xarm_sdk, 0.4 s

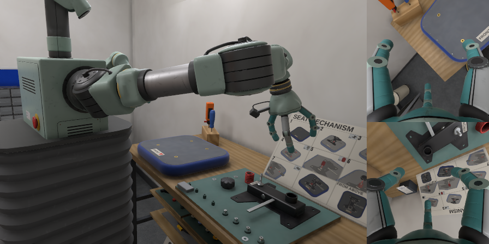R 507 -505 254, 27 -22 -94, 91 38 18, 104, tips 0 -60 147, 52 30 147, -52 30 147. L 535 306 265, 50 -31 -81, -50 -86 1, 142, tips 0 82 147, 71 -41 147, -71 -41 147. Base. Camera -236 -838 479, 65 72 -24, 75 -66 3
right.set_servo_cartesian([506.8, -504.6, 254.3, 169.3, 17.5, 109.4])
right.set_gripper_position(621)
right.move_thumb(0.0, -60.0, 146.5)
right.move_index(51.9, 29.9, 146.9)
right.move_middle(-51.9, 29.9, 146.9)
left.set_servo_cartesian([535.2, 306.4, 265.4, 179.0, -36.0, -29.7])
left.set_gripper_position(850)
left.move_thumb(0.0, 82.0, 146.6)
left.move_index(71.1, -41.0, 146.5)
left.move_middle(-71.1, -41.0, 146.5)
base.move(0.0, 0.0, 0.0)

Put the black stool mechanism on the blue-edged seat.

right.set_servo_cartesian([506.6, -506.0, 253.4, 169.3, 17.3, 109.3])
right.set_gripper_position(624)
right.move_thumb(0.0, -60.1, 146.5)
right.move_index(52.2, 30.2, 146.8)
right.move_middle(-52.2, 30.2, 146.8)
left.set_servo_cartesian([535.5, 305.1, 266.0, 179.1, -35.9, -29.8])
base.move(55.7, 97.4, -7.7)
